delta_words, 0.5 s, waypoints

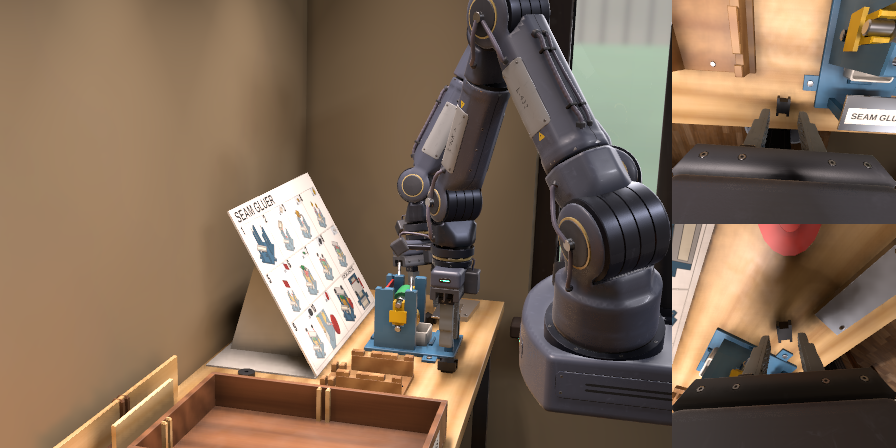R 181 508 1661, 9 98 -19, 90 0 44, 36. L 192 490 1420, 0 100 -1, 30 1 95, 36. Base. Camera 552, 0 21 98, 100 -2 0

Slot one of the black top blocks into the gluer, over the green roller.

R right 0 L down 22 near 2 tipaway 0 B500500500
